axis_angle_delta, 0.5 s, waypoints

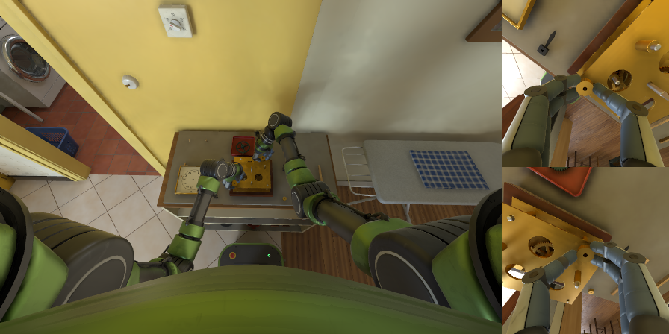R 573 -60 119, 0 -1 -100, 51 -86 1, 17, tips 0 -19 145, 12 15 146, -12 14 146. L 437 76 119, 0 1 -100, 59 -81 -1, 17, tips 0 19 145, 12 -15 146, -12 -17 147. Base. Head 0 63. Camera 98 0 953, 45 0 -89, 0 -100 0

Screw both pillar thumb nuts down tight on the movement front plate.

right position: 0.1 0.1 0.1; rotation: 0.01 0.00 -1.00 67.3; gripper: 0.2; thumb: 0.0 0.9 -0.3; index: 0.0 -0.7 -0.2; middle: 0.0 -0.7 -0.2
left position: -0.2 -0.1 0.0; rotation: -0.01 0.00 -1.00 67.9; gripper: 0.2; thumb: 0.0 -0.9 -0.3; index: 0.0 0.3 -0.1; middle: 0.0 0.6 -0.2
base: 0.0 0.0 0.0
